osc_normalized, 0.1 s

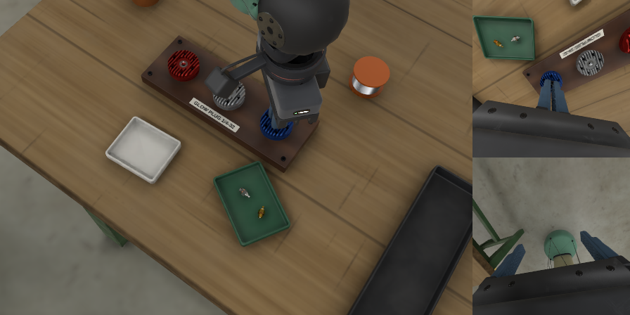R 641 4 236, 0 0 -100, 0 -100 0, 110. L 722 736 50, 0 0 -100, -79 61 0, 5. Camera 873 446 619, -25 33 -91, 76 65 3

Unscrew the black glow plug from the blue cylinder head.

[0.000, 0.000, 0.000, 0.000, 0.000, 0.000, -1.00, 0.000, -0.001, -0.006, -0.004, 0.002, 0.323, 1.00]
